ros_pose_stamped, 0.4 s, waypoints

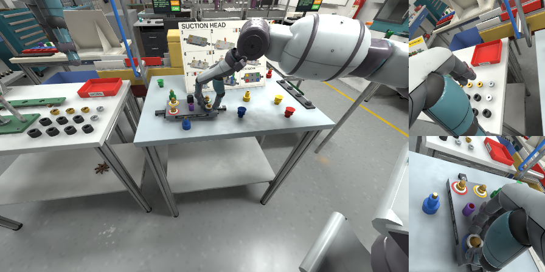R 620 -376 53, -1 1 -100, 90 43 -1, 23, tips 22 35 153, 34 79 155, 9 78 155. L 768 -45 265, 0 0 -100, -100 0 0, 119, tips 22 14 152, 30 -130 154, 6 -130 154. Base. Camera 240 -50 376, 55 -44 -71, -62 -78 0
right_pose: {position: {x: 0.6197, y: -0.3763, z: 0.0528}, orientation: {x: -0.535, y: -0.845, z: 0.000, w: 0.006}}
right_gripper: {position: 0.0227}
right_thumb: {thumb_x: 0.0215, thumb_y: 0.0353, thumb_z: 0.1534}
right_index: {index_x: 0.0341, index_y: 0.0791, index_z: 0.1548}
right_middle: {middle_x: 0.0091, middle_y: 0.0778, middle_z: 0.1546}
left_pose: {position: {x: 0.7679, y: -0.0447, z: 0.2652}, orientation: {x: 0.707, y: -0.707, z: 0.000, w: 0.000}}
left_gripper: {position: 0.1190}
left_thumb: {thumb_x: 0.0215, thumb_y: 0.0135, thumb_z: 0.1519}
left_index: {index_x: 0.0299, index_y: -0.1297, index_z: 0.1536}
left_middle: {middle_x: 0.0058, middle_y: -0.1302, middle_z: 0.1545}
base: {forward: 0.0000, left: 0.0000, turn_left: 0.000}

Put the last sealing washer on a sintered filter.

right_pose: {position: {x: 0.6197, y: -0.3763, z: 0.0508}, orientation: {x: -0.535, y: -0.845, z: 0.000, w: 0.006}}
right_gripper: {position: 0.0078}
right_thumb: {thumb_x: 0.0218, thumb_y: 0.0413, thumb_z: 0.1525}
right_index: {index_x: 0.0332, index_y: 0.0758, index_z: 0.1540}
right_middle: {middle_x: 0.0091, middle_y: 0.0749, middle_z: 0.1538}
left_pose: {position: {x: 0.7680, y: -0.0451, z: 0.2649}, orientation: {x: 0.707, y: -0.707, z: 0.000, w: 0.000}}
